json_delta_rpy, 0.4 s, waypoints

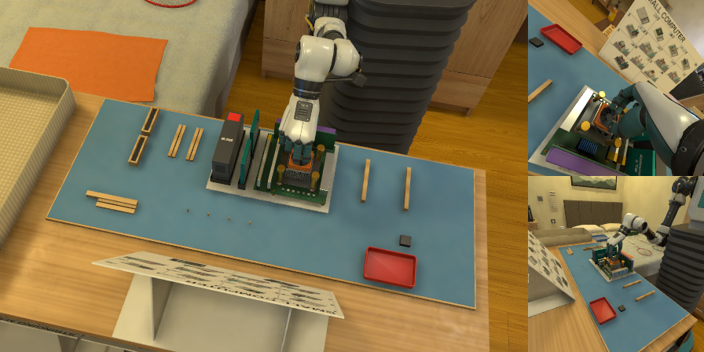R 478 -263 115, 1 0 -100, 98 -18 1, 21, tips 15 26 125, 24 64 126, 6 60 126, -10 40 66, -22 39 59. Base. Camera 1214 -375 1113, -56 2 -83, -3 100 5

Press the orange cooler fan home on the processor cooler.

{"arm": {"grip": 0.05, "thumb": {"thumb_x": 0.3, "thumb_y": 7.9, "thumb_z": 0.0}, "index": {"index_x": 0.0, "index_y": -9.2, "index_z": 0.1}, "middle": {"middle_x": 0.0, "middle_y": -9.3, "middle_z": -0.6}, "ring": {"ring_x": -0.1, "ring_y": 0.2, "ring_z": -0.7}, "little": {"little_x": 0.3, "little_y": 0.0, "little_z": 0.1}}}
